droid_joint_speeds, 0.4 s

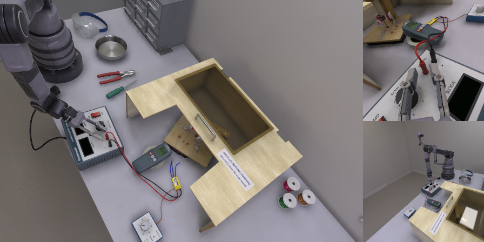R joints 20 63 122 122 65 -6, 451 -3 103, 68 57 -46, 65 -76 1, 22. Camera 862 -101 868, -34 42 -84, 56 81 18

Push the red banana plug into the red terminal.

[0.05, -0.67, 0.28, -0.29, -0.78, 0.43, 0.40]
